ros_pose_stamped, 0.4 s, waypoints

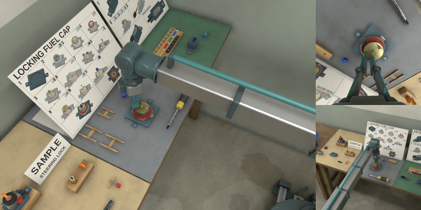R 817 -401 61, 0 0 -100, -30 95 0, 8. Base. Camera 748 157 828, -2 -58 -81, -100 2 1
pose: {position: {x: 0.8175, y: -0.4012, z: 0.0614}, orientation: {x: -0.154, y: 0.988, z: -0.001, w: 0.000}}
gripper: {position: 0.0075}
base: {forward: 0.0000, left: 0.0000, turn_left: 0.000}

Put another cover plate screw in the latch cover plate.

pose: {position: {x: 0.8174, y: -0.4011, z: 0.0564}, orientation: {x: -0.154, y: 0.988, z: 0.000, w: 0.000}}
gripper: {position: 0.0000}
